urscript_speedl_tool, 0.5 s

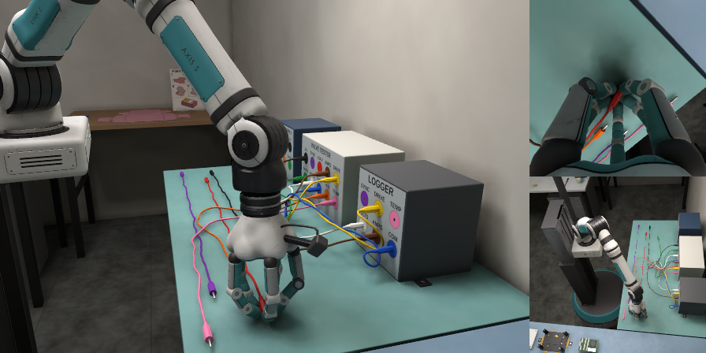R -3 375 555, 3 99 -10, -100 3 6, 20, tips 0 -18 146, 17 -6 146, 10 13 145, -11 16 147, -18 -7 146. Base. Camera 393, 0 29 96, 100 1 0

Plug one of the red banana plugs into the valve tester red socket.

speedl(in_tool([0.001, 0.000, -0.011, 0.00, 0.00, 0.00]), a=5)
rq_move(226)
set_thumb([0.000, 0.000, 0.000])
set_index([0.000, 0.000, 0.000])
set_middle([0.000, 0.000, 0.000])
set_ring([0.000, 0.000, 0.000])
set_little([0.000, 0.000, 0.000])
set_base([0.000, 0.000, 0.000])
